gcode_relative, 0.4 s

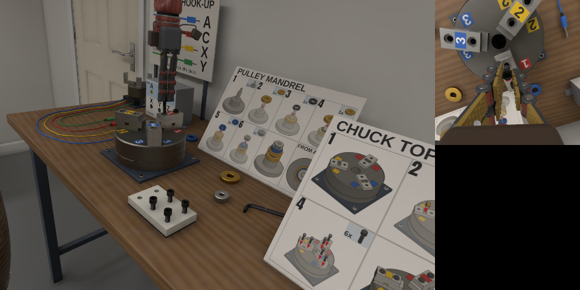R 559 -254 192, 0 0 -100, 69 73 0, 13. Camera -149 -656 408, 87 28 -41, 35 -93 11

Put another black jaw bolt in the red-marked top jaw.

G91 G1 X0.4 Y-0.8 Z-9.9 A0.0 B0.0 C0.0 S0.3
